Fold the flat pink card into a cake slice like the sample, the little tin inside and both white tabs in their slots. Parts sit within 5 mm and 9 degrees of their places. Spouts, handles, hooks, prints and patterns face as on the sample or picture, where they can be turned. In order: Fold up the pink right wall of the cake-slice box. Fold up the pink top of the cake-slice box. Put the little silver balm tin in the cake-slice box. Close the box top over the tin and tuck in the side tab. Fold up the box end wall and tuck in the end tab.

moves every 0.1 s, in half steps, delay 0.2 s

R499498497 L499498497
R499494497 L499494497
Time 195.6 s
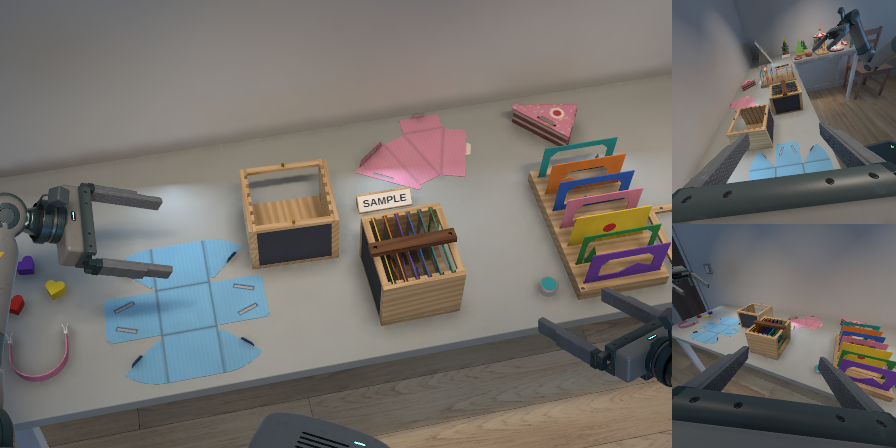C553 R595861480446541573584517552128e625904383 L429855512585548520520505402128e364863424

R499486497e501488503 L499488497e501488503
R499474497e499476502 L499476497e502476501
R499460497e500462500 L499462497e502462501
R499448497e499450502 L499448497e502450501
R499436497e503440503 L499436496e501440503
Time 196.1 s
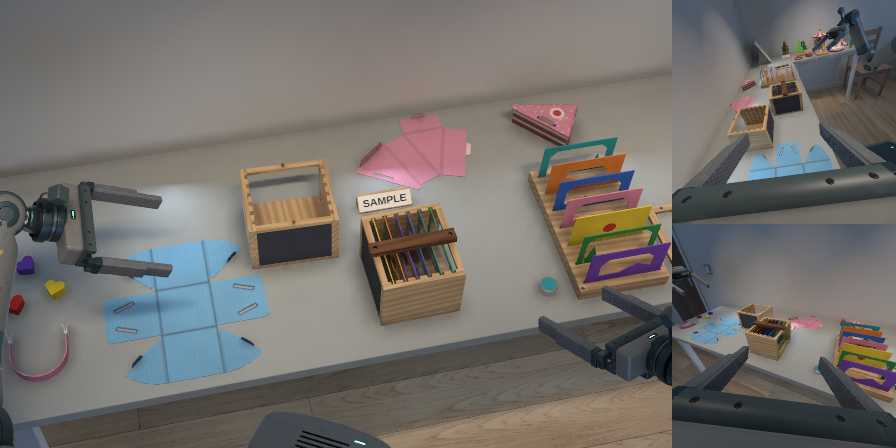C553 R595859480446541573584517552128e625901383 L429853513585548520520505402128e364860424

R499428497e506432506 L499426497e503434505
R499426497e506432506 L499426497e503434505
R499430497e505436504 L499430497e503436503
R499434497e501438503 L499436497e501438503
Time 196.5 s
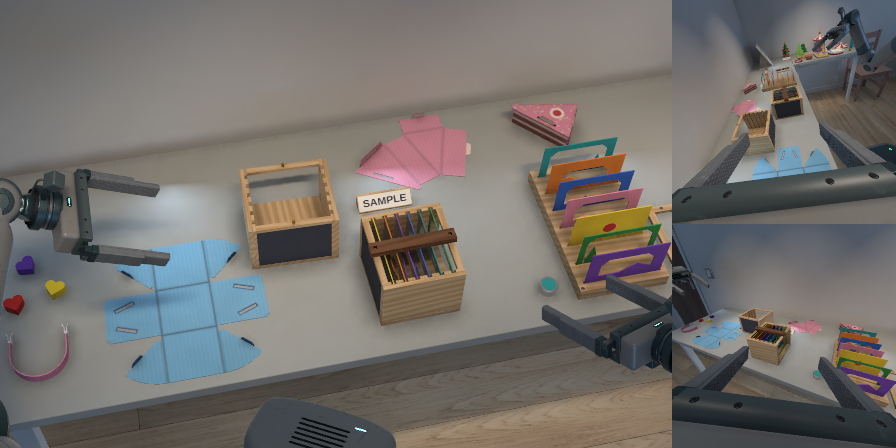C553 R595850480446541573584517552128e626891384 L429844512585548520520505402128e364851424

R499438497e499440502 L499438497e502440501
R499438497e499440502 L499438497e502440501
R499438497e499440502 L499438496e502440501
R499436497e502440501 L499438496e502440501
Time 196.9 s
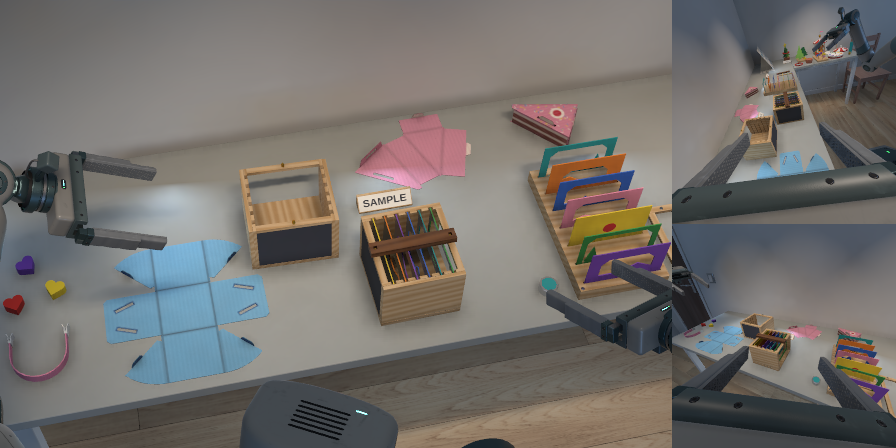C553 R595840480446541573584517552128e626881384 L429833513585548520520505402128e364841425

R499440497e500442500 L499440496e502442501
R497440495e500442500 L497442497e502442501
R497442495e498444499 L497442497e502442501
R497438497e499442502 L497440497e501440503
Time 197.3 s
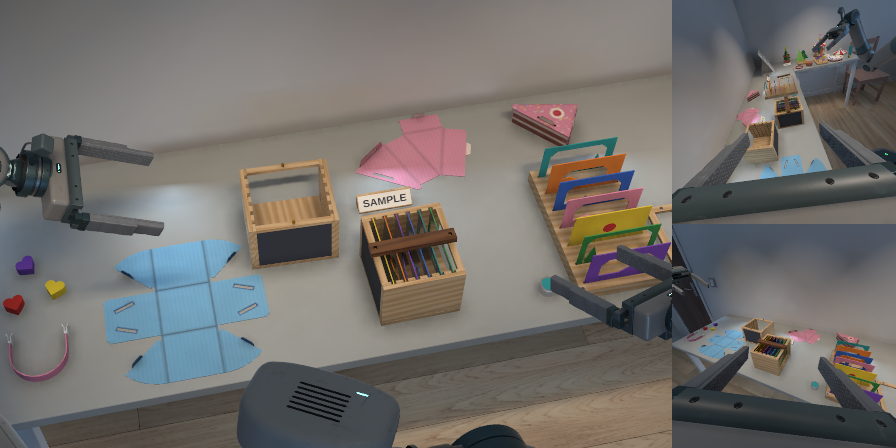C553 R595830480446541573584517552128e626872384 L429824512585548520520505402128e364832425

R499438497e501440503 L499438497e501440503
R499438497e501440503 L499440497e501440503
R499440497e500442500 L499440497e501442503
R499440497e500442500 L499440497e502442501
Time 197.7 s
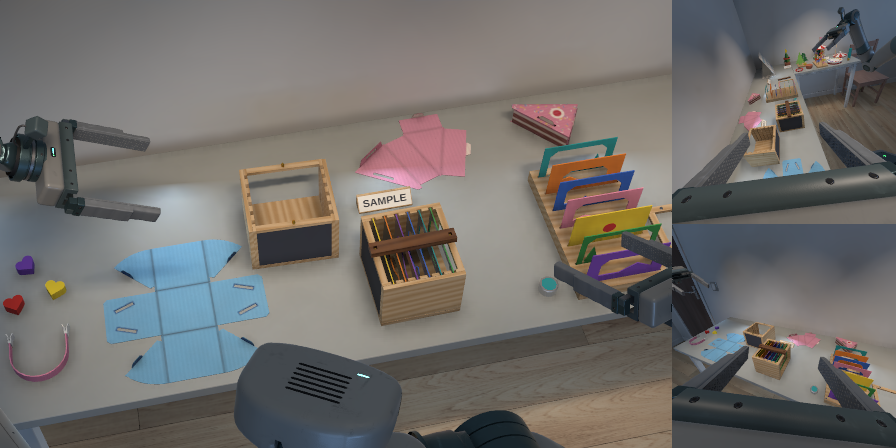C553 R594821480446541573584517552128e626863384 L429815512585548520520505402128e364823424

R499444497e498444499 L499444496e502444501
R499452497e493450496 L499452496e503450499
R499466497e493462496 L499466496e503462499
R499478497 L499480497
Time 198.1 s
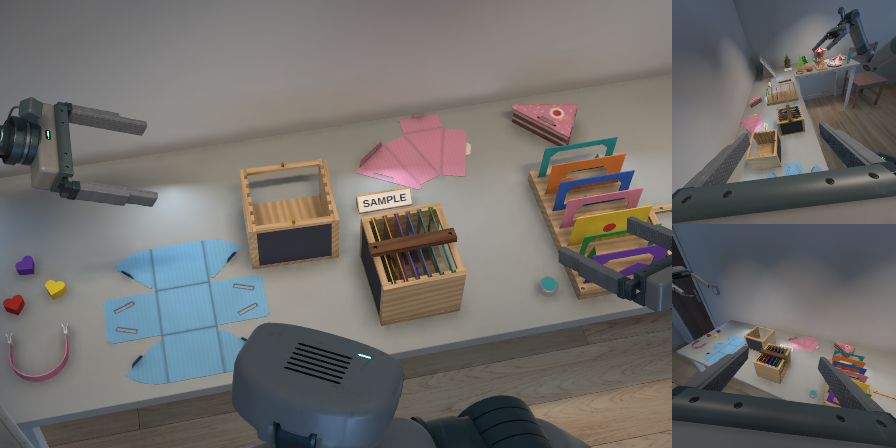C553 R595812480446541573584517552128e626854384 L429806512585548520520505402128e364814424

hold
hold
L499496497
R499496496
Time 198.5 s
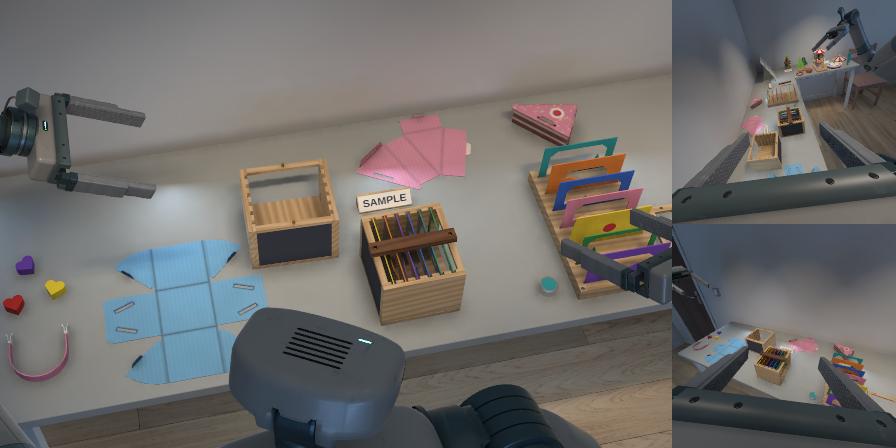C553 R595809480446541573584517552128e625852383 L429803512585548520520505402128e364811424

hold
hold
R492506506499498496500 L499508491
R482516517498494493500 L498522487499502502500
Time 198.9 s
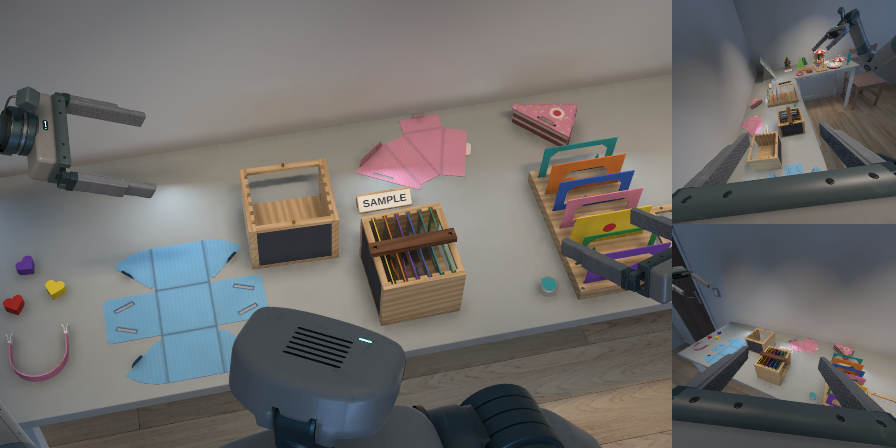C553 R595809480446541573584517552128e625851383 L429803512585548520520505402128e364811424

R466534539494488485500 L497548476498502506500
R449550559492482480492 L497570465497504509493
R430564578489478475500 L496596454496504513500
R414572589488476473491 L497618444495506515489
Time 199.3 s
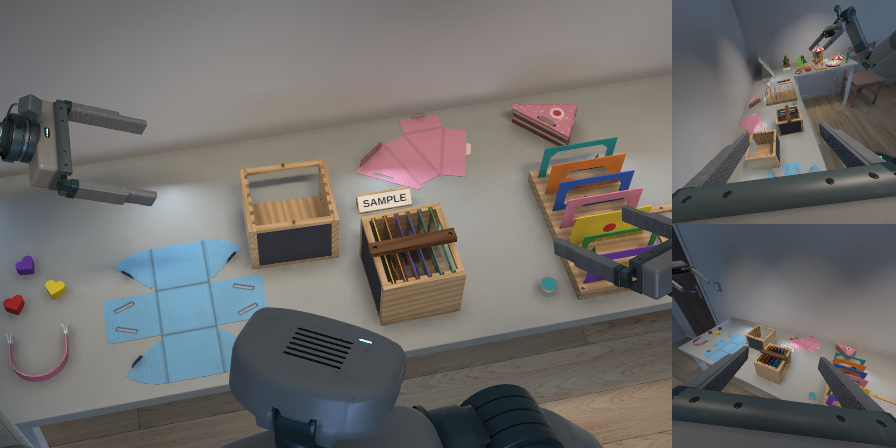C553 R592813484445545571582514555126e626851384 L429808511585549519520505402126e364813423

R398574593487476470500 L497632438494506517500
R386570591489476471491 L494638435494508517486
R378564584489478471500 L495640433494508519500
R374560576490478473492e513424620 L492638434494508517485
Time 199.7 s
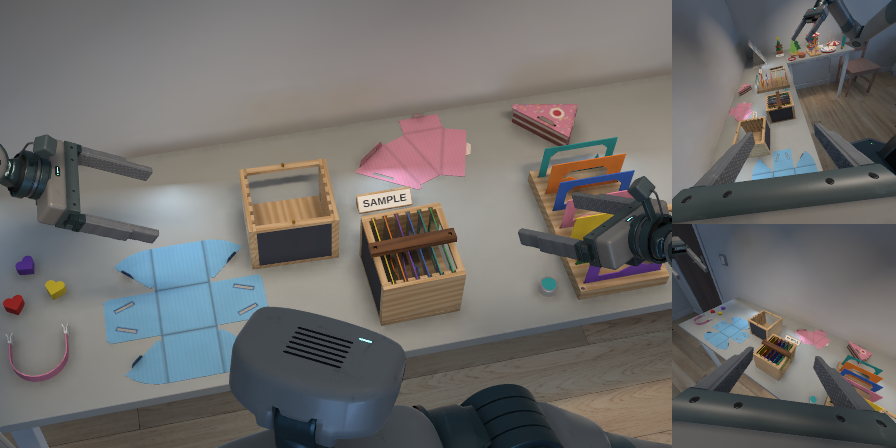C553 R576825500444559558575506566102e632841399 L428829502580558515516504401096e360823414

R373552566491480476500 L492630436494508517500
R374548555492482480500 L491624438494506517500
R371544546494484481493e454476626 L491612444495506515486
R364542537494484481500e428504630 L494602448496506513500
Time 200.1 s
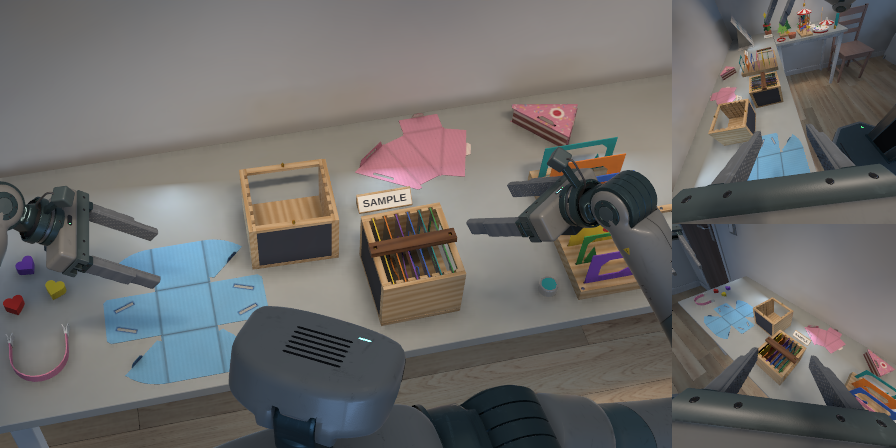C553 R559834511446569549568501573094e634832413 L427847493576565511513502401081e358829408

R354542528494484481493e401524634 L494586456496504511479
R343542516492482480500e381534631 L495568465497504509500
R337540501492482480494e369536623 L495546475
R336540486492480479500e364534611 L496524486
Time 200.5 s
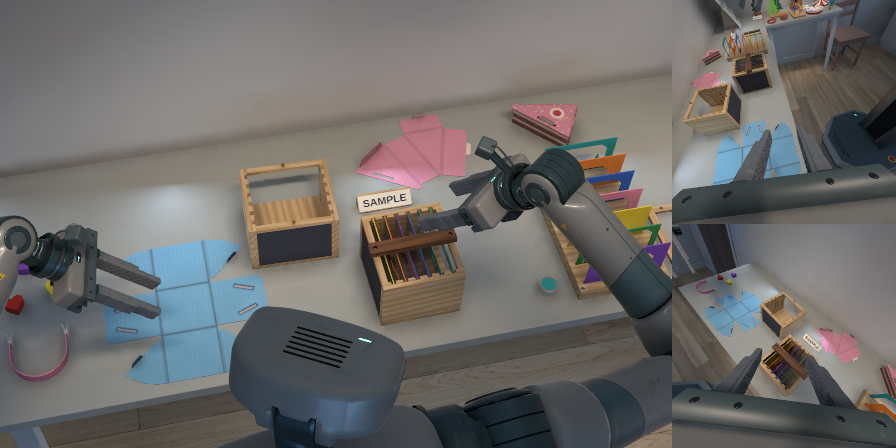C553 R535842517450577540561498579080e621831437 L427865485571571507510500400046e357835400

R339540470490480478493e362532600
R344540455490480478500e359528588
R349540442490480478493
R354542426491478476500
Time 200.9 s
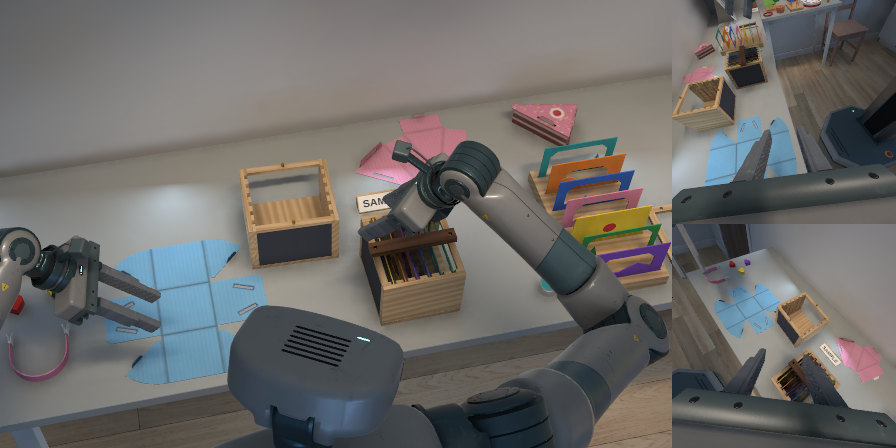C553 R510849514456584531552496586067e600837453 L426868484570571506509500400046e357836399

R361542412490476473492e381492566
R371544399488476473500e395468569
R386544386487474470491e403448569
R398548376485472468500e407434570
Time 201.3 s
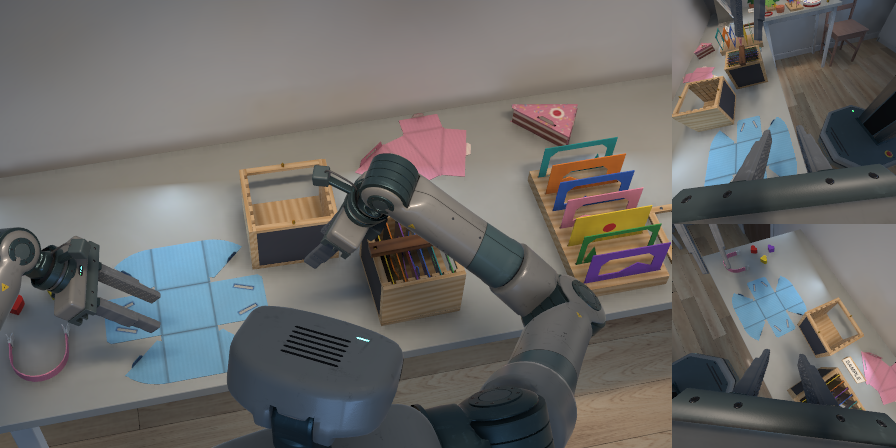C553 R487856502465591521540494591052e581837464 L426868484570571506509500400046e357836399

R407548374484468465490e396418573
R410546384481466462500e376416569
R411544405482466460487e360416561
R411538433481466462500e349418549
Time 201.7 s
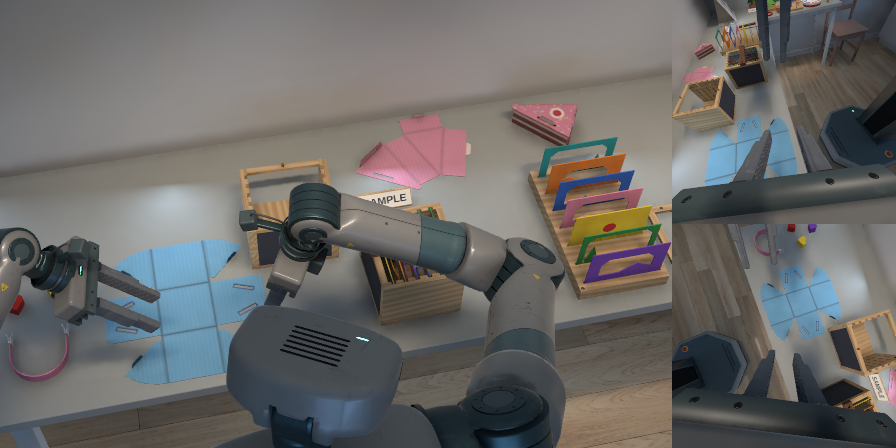C553 R471864484480598510524495597033e565826475 L426868484570571506509500400046e357836399

R419528459483472467480e360430534
R435518481487478475500e388448520
R456510492492486485500e423462510
R475504498496492492500e456470506
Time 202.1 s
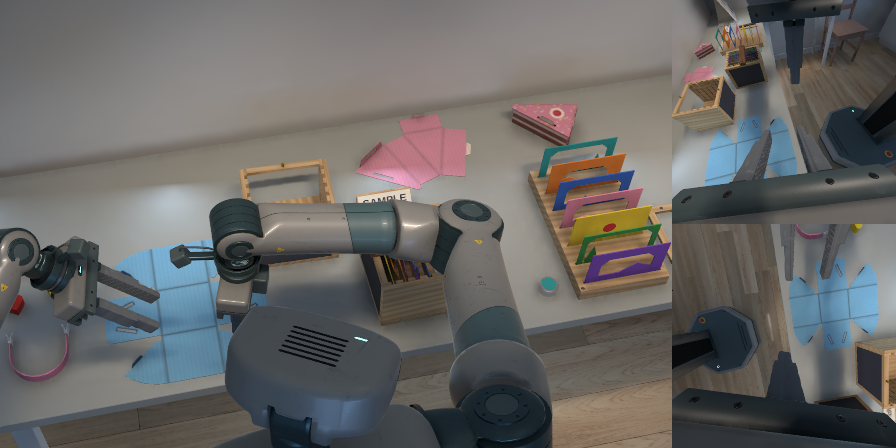C553 R458870475499600499508501600000e543815482 L426868484570571506509500400046e357836399

R489500501499496497500e479474506
hold
R500498500
hold
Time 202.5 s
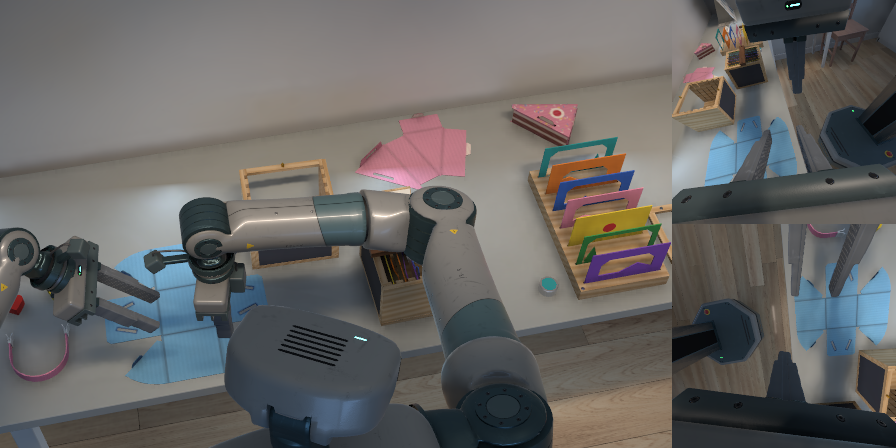C553 R454870475503600497504503600000e537811482 L426868484570571506509500400046e357836399

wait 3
R503496497 L505496497
R505496497 L506494496
hold
R503498497 L503496497
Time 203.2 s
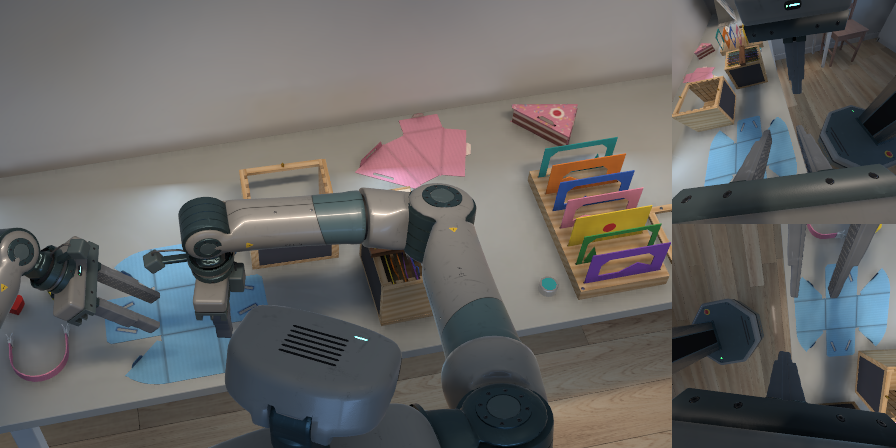C553 R454870475503600497504503600000e537810483 L426868483570571506509500400046e357836399

R503498497
hold
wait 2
B501498500
B503493501
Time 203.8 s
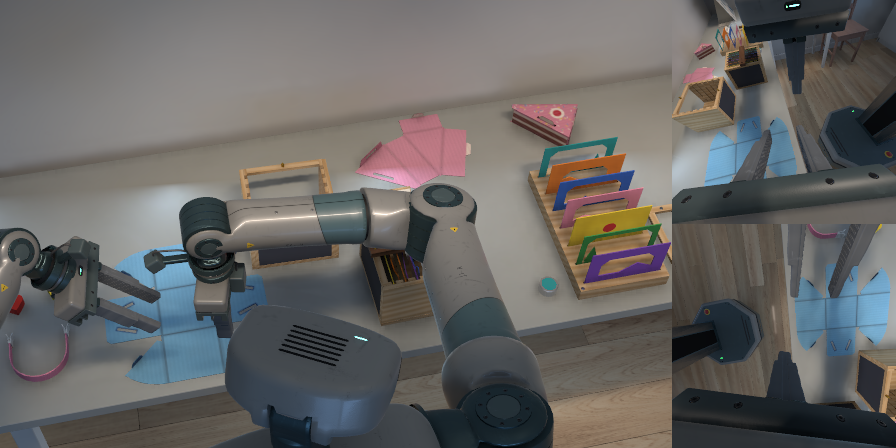C553 R455870475503600497504503600000e537810483 L426868483570571506509500400046e357836398

B505487501
L506498502499500502500 B508481502
B510476502
B512471503
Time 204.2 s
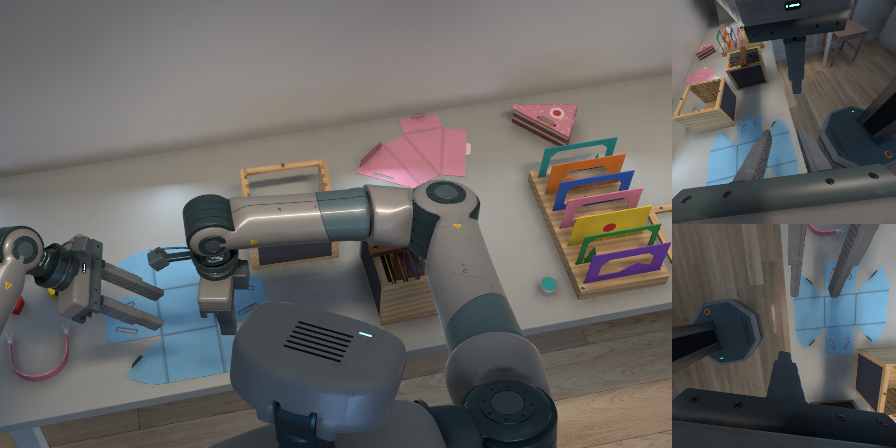C553 R458870478503600497504503600000e541810486 L429868486570571507509500400046e361836401

B514466503
B517461504
B519456505
B520452505
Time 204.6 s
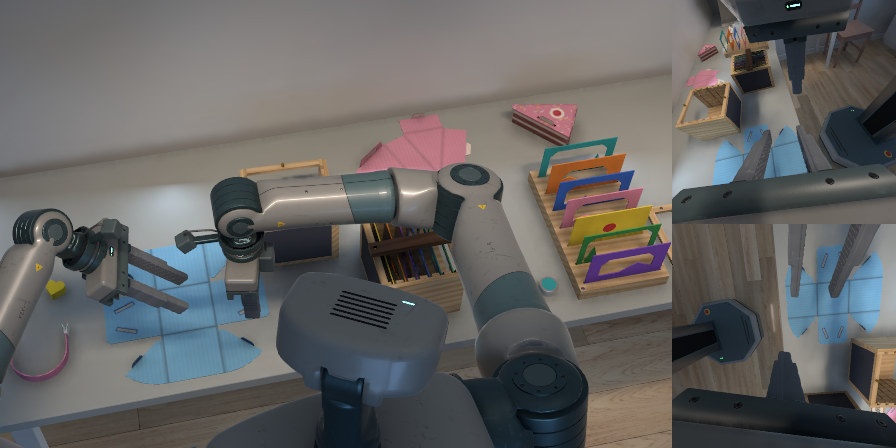C553 R468870487503600497503503600000e551810496 L440867495569572507510500401046e371836410

B522448505
B524444505
B525440506
B526437506
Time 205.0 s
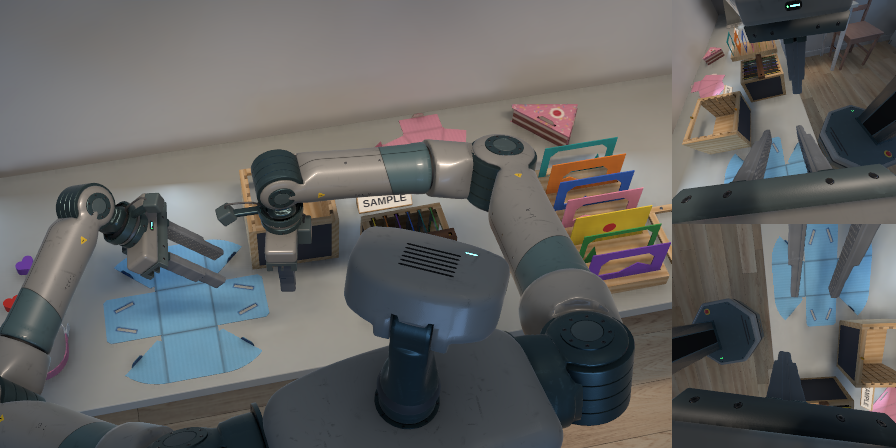C553 R482870499503600497502503600000e562810507 L453868507569572508511500401046e384836419

B527435506
B528433506
B529432507
B530430507
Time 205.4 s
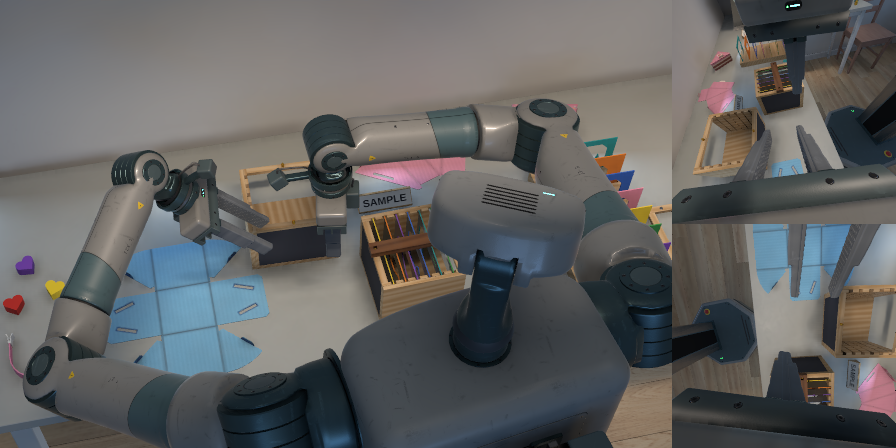C553 R504870520503600497500503600000e586810531 L475868527569572509513500401046e409836439

B530429507
B530428507
B531429507
L503498497 B531429507
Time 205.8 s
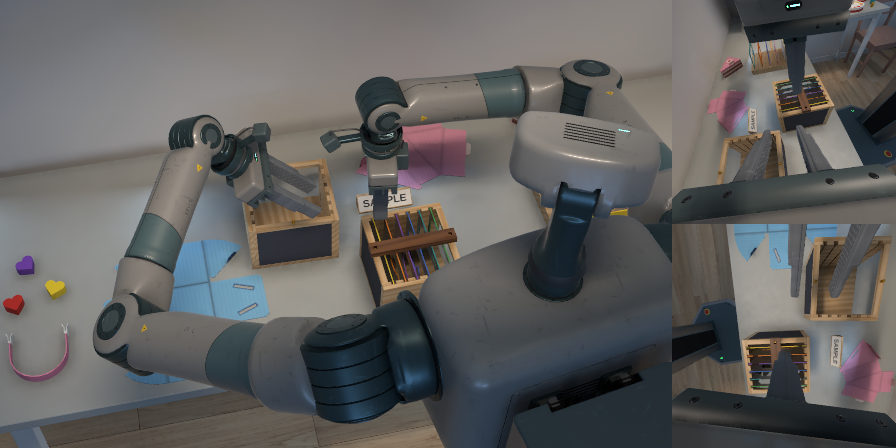C553 R522870538503600497498503600000e602810548 L493868544569572511515500401046e426836453

B530430507
B529431507
B528433506
B527436506
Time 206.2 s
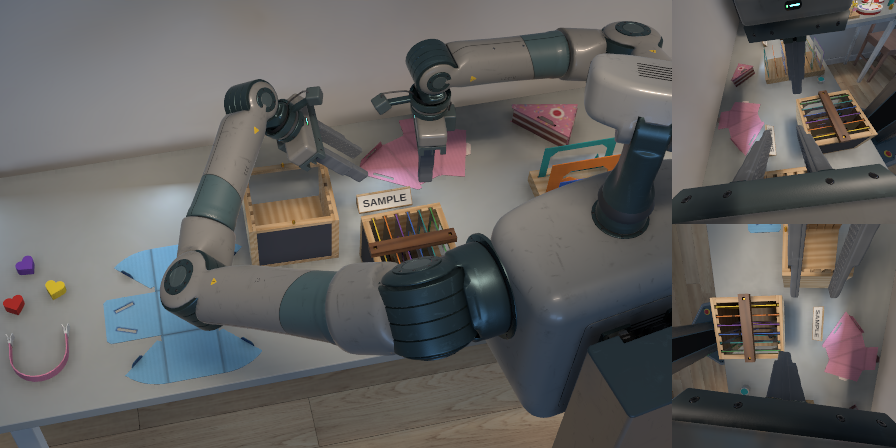C553 R543870559503600497496503600000e622810570 L514868565569572512517500401046e449836472

B526438506
B525441506
B523444505
B522449505
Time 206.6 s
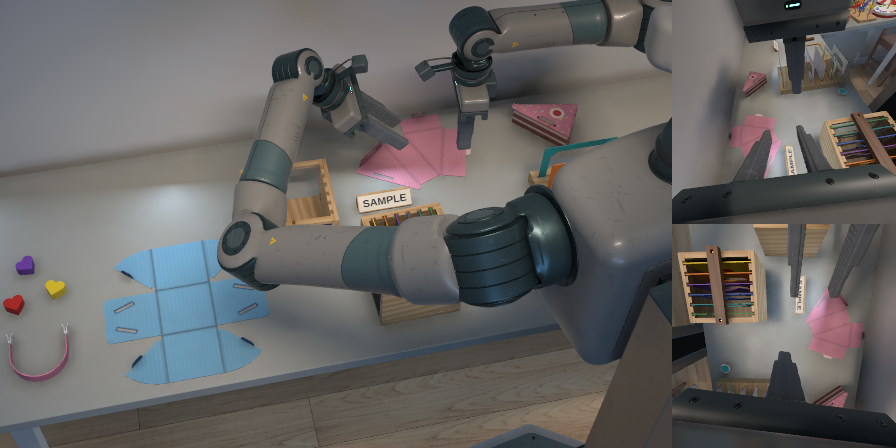C553 R561870578503600497494503600000e641810591 L532868583568572513519500402046e469836490

B520452505
B518457504
B516461504
B514467503
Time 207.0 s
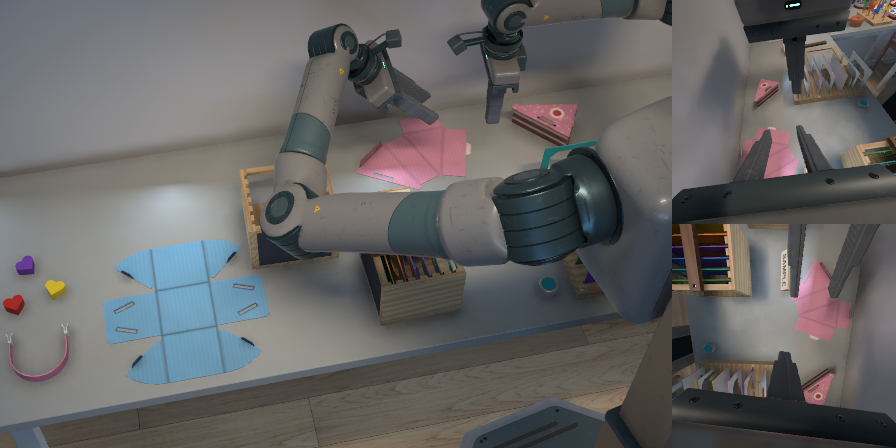C553 R576870593503600497492503600000e655810609 L547868598568572514520500402046e485836504

B512471503
B510477502
B508482502
B505488501
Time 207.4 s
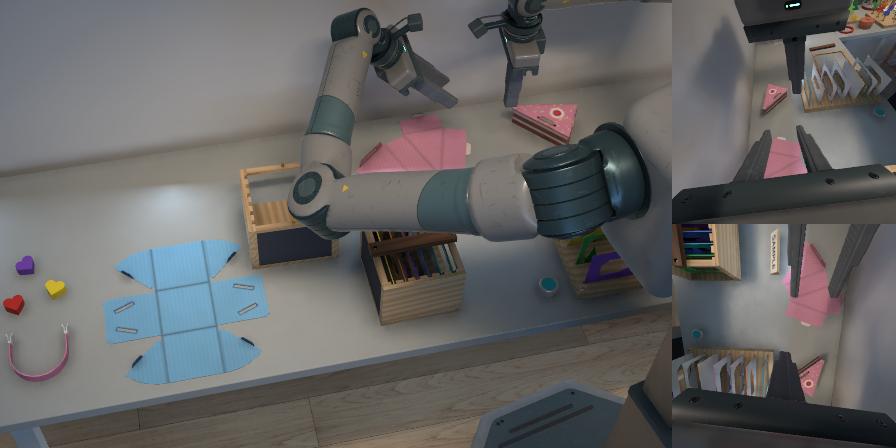C553 R586870604503600497492503600000e667810622 L556868609568572515521500402046e498836516

B503493501
hold
hold
hold
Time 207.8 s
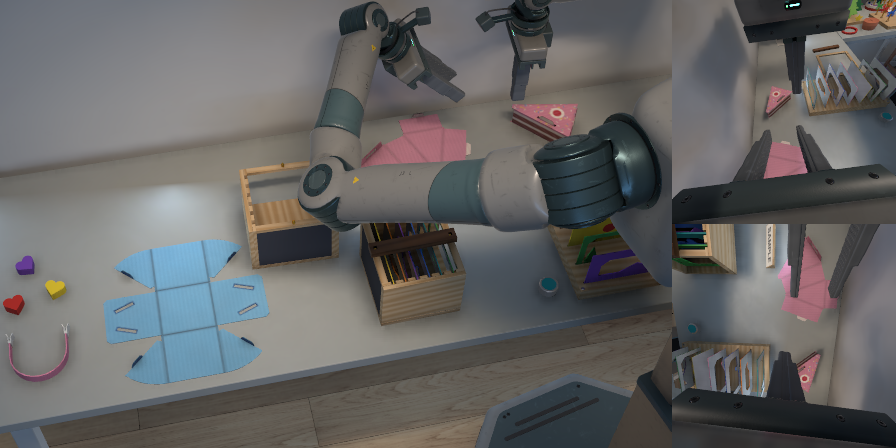C553 R588870607503600497491503600000e669810625 L559868611568572515521500402046e500836518

hold
hold
hold
R499512502 L499512502
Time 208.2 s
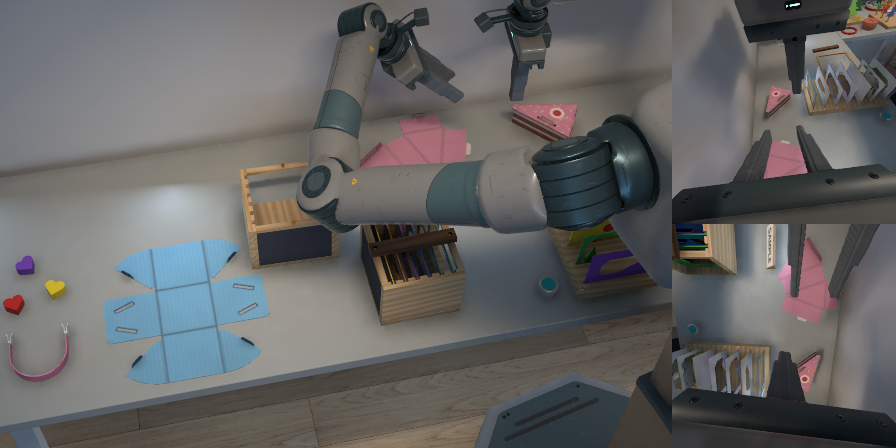C553 R587870607503600497491503600000e669810625 L558868611568572515522500402046e500836518

R494528506 L494528504
R485556512 L485558512
R478584522 L479584520
R471612530 L472614529
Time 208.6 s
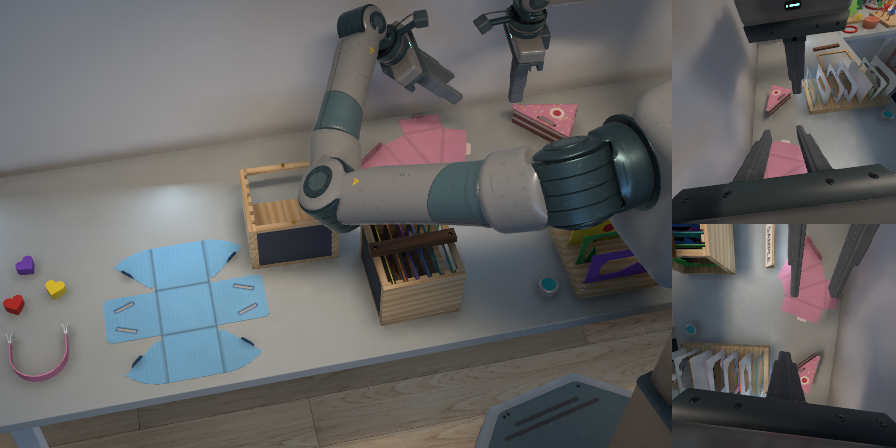C553 R586874607503600497491503600000e668812624 L557871612568572515522500402046e501837518

R465632535 L466632533
R466634533499498502500 L464634532
R468622532 L467624529501498503500
R475594523 L475596519
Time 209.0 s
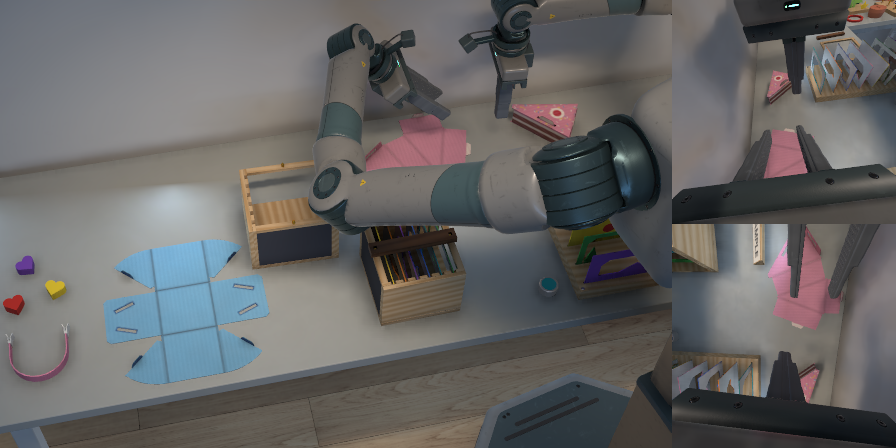C553 R581893613504600496491504600000e664820620 L552890617569571515521500402046e506841522

R484566518 L483568513
R491538508 L491538508
R496520505
L499506502
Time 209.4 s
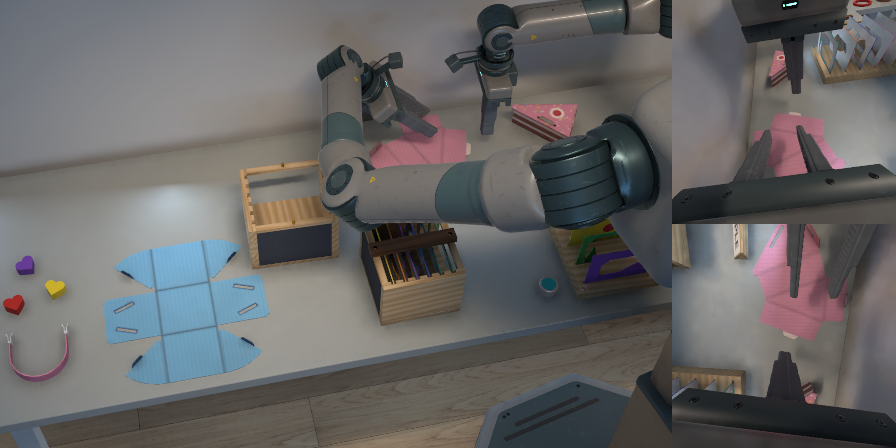C553 R578905616503600496490504599000e661824617 L549903620568571515522500402046e510844525

hold
hold
R503498499
hold
hold
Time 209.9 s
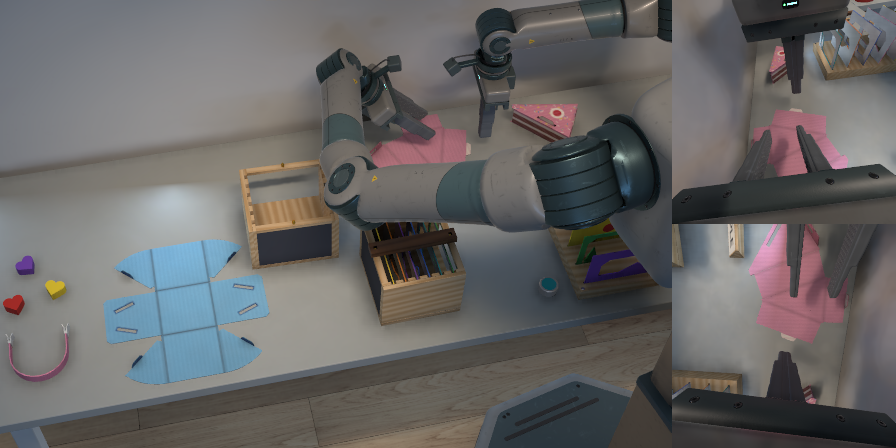C553 R577907616503600497490504599000e660826616 L548904620568572515522500402046e511844525

R501508498 L503506497
R499522496 L503518497
R497540495 L503534497
R497550495 L501544496
R499552496 L501550496
R501548498 L501550496
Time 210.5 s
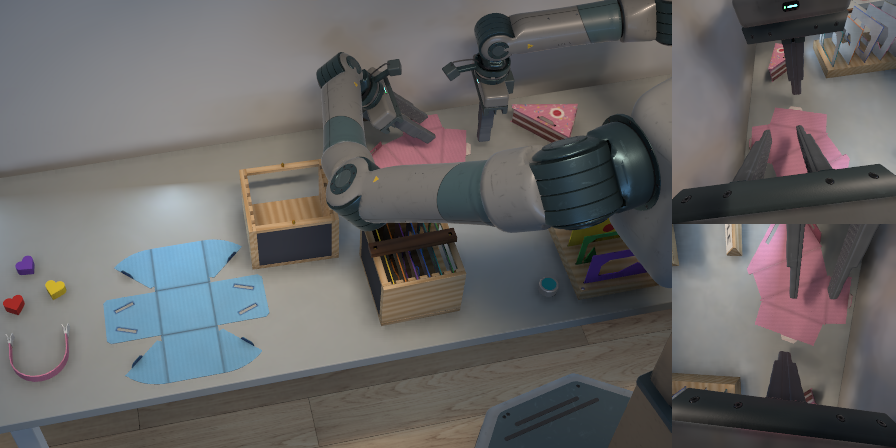C553 R577912616503600496490504599000e659828614 L548909620568572515522500402046e513845526

R503534499 L503542497
R503522499 L503532497
L503520497
hold
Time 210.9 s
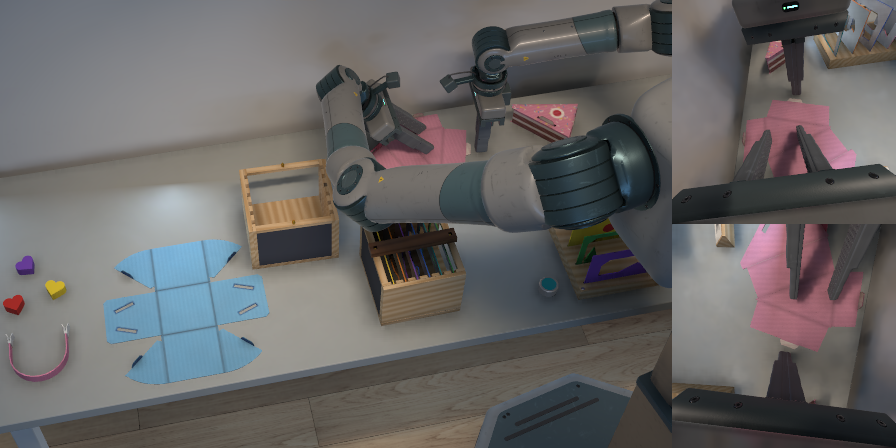C553 R577918616503600496490504599000e658831612 L548916620568572515522500402046e515847527

R503502499501500498500 L501510498
L501510498497500501500
hold
hold
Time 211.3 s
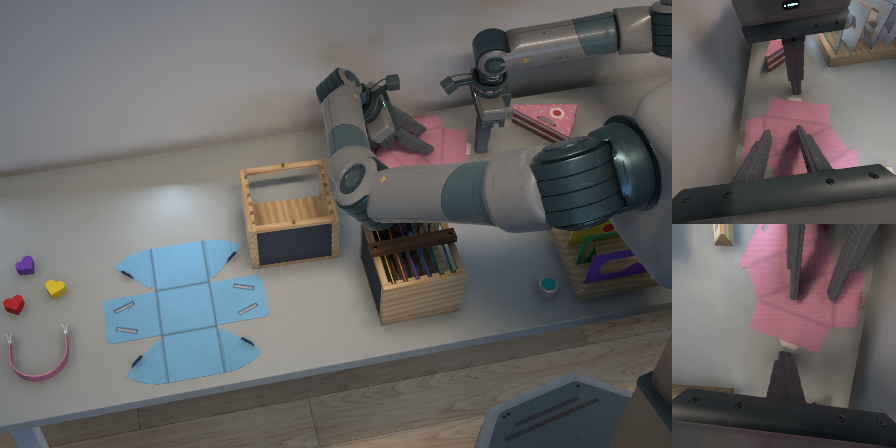C553 R577918616503600497490503599000e657831612 L548916620568571516522500402046e516847528

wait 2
R498500499 L503510497
R494500500 L505510497
R489500501 L507510498
R483500501
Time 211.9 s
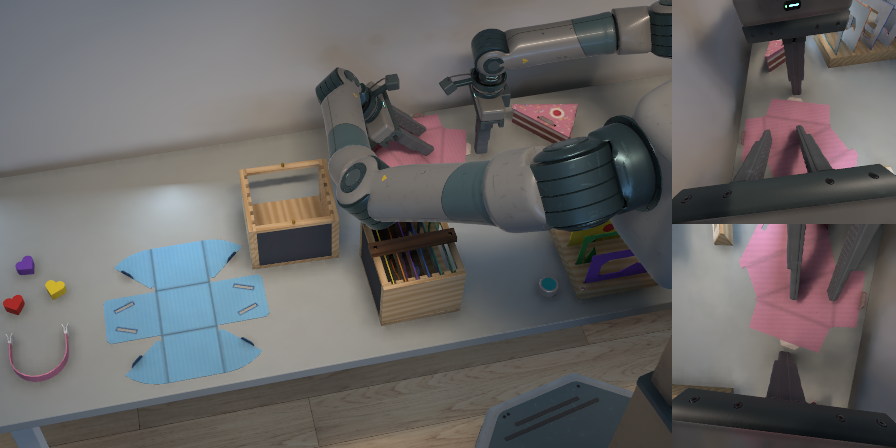C553 R577918616503600497490503599000e657831612 L548916620568571515522500402046e516847528

R485498501
hold
R494496500
hold
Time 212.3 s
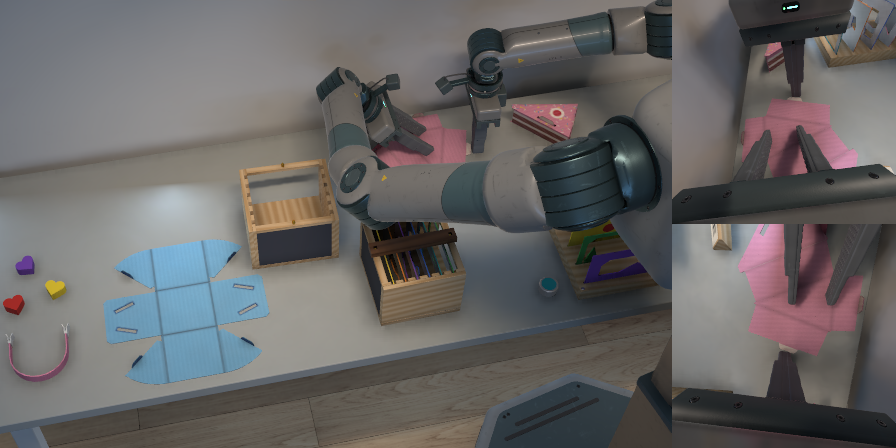C553 R575918616504600497491503599000e654831611 L548916620568572515522500402046e516847528

hold
R497496501503498503500
R496494501509498503500
R496494501520498504500
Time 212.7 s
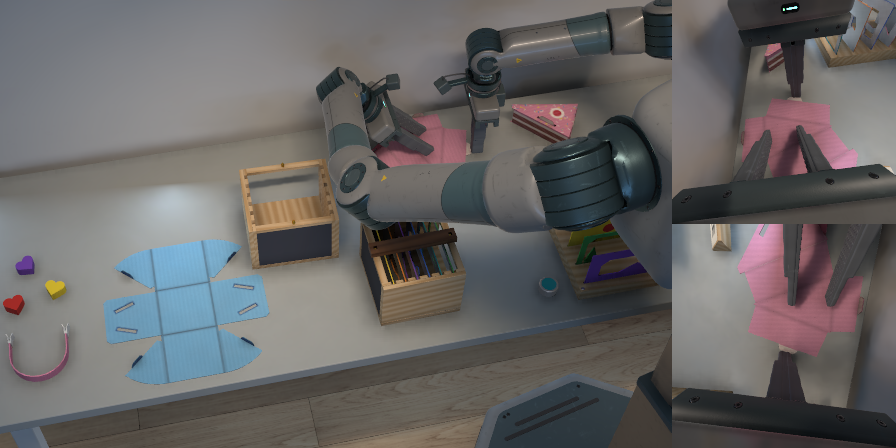C553 R574918616504600497491503599000e654830611 L548916620568572515522500402046e516847528

R496492501530500506500
R494492498534504505500
R494492498534512505500
R492492497530520504500
